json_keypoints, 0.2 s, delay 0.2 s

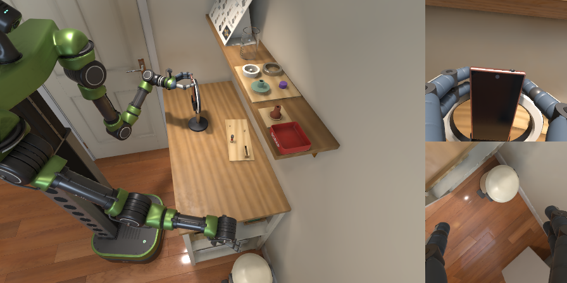R 691 -275 865, 30 -4 -95, 90 -31 29, 126, tips 0 -75 146, 12 74 147, -12 74 147. L 479 500 1190, 96 27 -1, 27 -96 0, 65, tips 0 42 145, 12 -40 146, -12 -40 146. Base. Camera 639 -552 1917, -2 64 -77, 100 5 1
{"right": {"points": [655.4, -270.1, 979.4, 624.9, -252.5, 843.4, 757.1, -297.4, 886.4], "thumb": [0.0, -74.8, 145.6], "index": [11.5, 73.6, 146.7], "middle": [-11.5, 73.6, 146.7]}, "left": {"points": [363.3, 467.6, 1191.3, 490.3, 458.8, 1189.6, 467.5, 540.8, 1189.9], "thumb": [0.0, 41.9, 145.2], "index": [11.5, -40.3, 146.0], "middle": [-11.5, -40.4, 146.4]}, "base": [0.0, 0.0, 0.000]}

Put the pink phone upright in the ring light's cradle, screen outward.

{"right": {"points": [655.1, -270.3, 979.5, 624.7, -252.7, 843.5, 756.8, -297.7, 886.5]}, "left": {"points": [360.7, 467.9, 1179.6, 485.7, 465.4, 1179.4, 467.5, 533.0, 1179.5], "thumb": [0.0, 19.2, 141.9], "index": [11.5, -21.9, 142.7], "middle": [-11.5, -21.0, 143.5]}}
